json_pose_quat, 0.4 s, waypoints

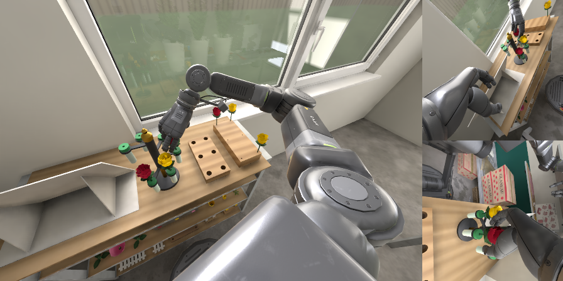R 408 -137 227, 36 18 -91, -57 82 -7, 55, tips 15 12 124, 24 82 125, 7 82 125, -10 40 63, -21 39 57. L 313 298 402, 0 0 -100, -71 71 0, 46, tips 15 -16 124, 24 -77 125, 6 -78 125, -10 -40 66, -21 -39 59. Base. Head -35 47. Camera 57 -45 589, 56 -40 -73, -58 -82 0
{"right": {"position": [0.408, -0.137, 0.227], "rotation": [0.205, -0.301, 0.931, 0.030], "gripper": 0.055, "thumb": [0.015, 0.012, 0.124], "index": [0.024, 0.082, 0.125], "middle": [0.007, 0.082, 0.125], "ring": [-0.010, 0.040, 0.063], "little": [-0.021, 0.039, 0.057]}, "left": {"position": [0.313, 0.298, 0.402], "rotation": [0.002, 0.383, -0.924, 0.001], "gripper": 0.046, "thumb": [0.015, -0.016, 0.124], "index": [0.024, -0.077, 0.125], "middle": [0.006, -0.078, 0.125], "ring": [-0.010, -0.040, 0.066], "little": [-0.021, -0.039, 0.059]}, "base": [0.000, 0.000, 0.000], "head": [-0.617, 0.812]}

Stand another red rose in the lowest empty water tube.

{"right": {"position": [0.407, -0.137, 0.230], "gripper": 0.056, "thumb": [0.015, 0.011, 0.124], "ring": [-0.010, 0.040, 0.068], "little": [-0.021, 0.039, 0.059]}, "left": {"rotation": [0.001, 0.383, -0.924, 0.000], "gripper": 0.047, "middle": [0.006, -0.077, 0.125], "little": [-0.021, -0.040, 0.059]}}
